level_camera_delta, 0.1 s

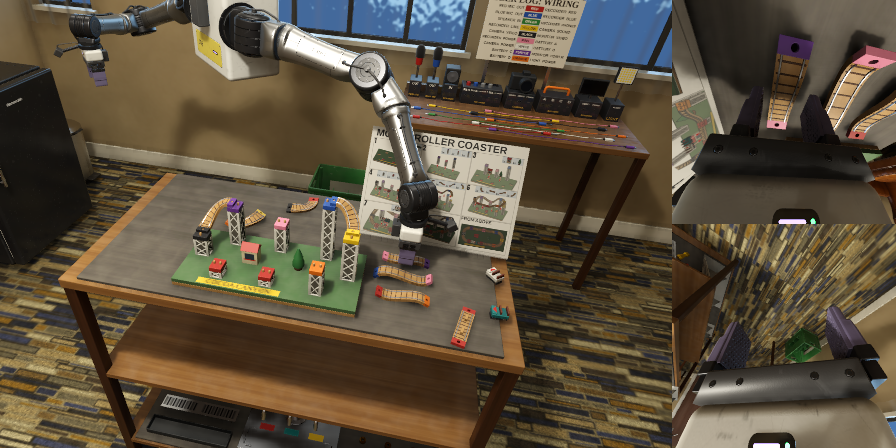R -815 574 1618, 0 100 0, -56 0 83, 94. L 229 741 917, 0 100 0, -18 0 -98, 48. Base. Camera 782, 4 58 81, 100 -6 0

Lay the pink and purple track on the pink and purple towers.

R500500500 L499511501501501501489 B500500500
